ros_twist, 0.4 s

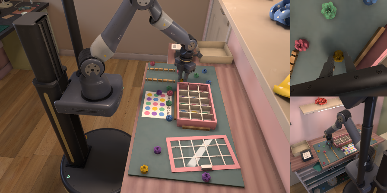R 505 172 33, -1 0 -100, 70 -71 0, 28. Base. Camera 391 -794 734, -8 75 -66, 99 10 0

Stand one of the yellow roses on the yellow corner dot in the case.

twist: {linear: {x: -0.001, y: -0.002, z: 0.050}, angular: {x: 0.00, y: 0.00, z: 0.00}}
gripper: {position: 0.026}
cmd_vel: {linear: {x: 0.000, y: 0.000}, angular: {z: 0.000}}
